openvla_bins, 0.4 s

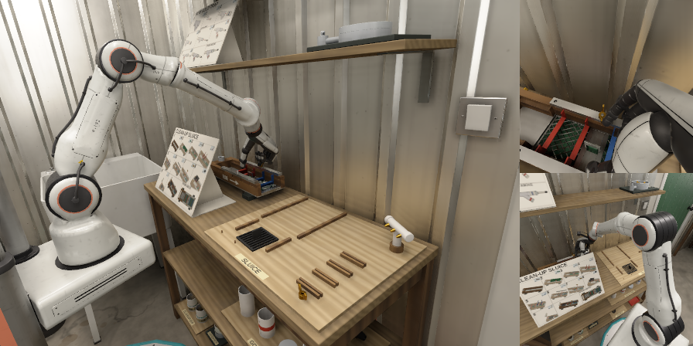R -30 -41 1235, -33 76 56, 80 -10 59, 44, tips 22 20 177, 25 109 178, 9 62 105, -14 57 94, -30 55 84. Base. Camera 483, -7 -94 -33

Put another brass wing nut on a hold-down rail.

141 116 95 137 137 120 51 128 139 128 126 119 128 128 128 128 128 128 128 128 128 128 128 128 128
